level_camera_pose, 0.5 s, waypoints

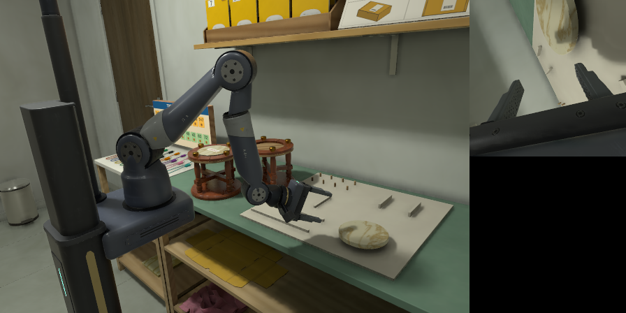R 232 472 912, 90 39 19, -38 92 -8, 77. Base. Camera 583, -2 31 95, 100 7 0
R558618478590539519462592492077 B500500500

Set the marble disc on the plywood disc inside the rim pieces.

R559626462598517514483599498077
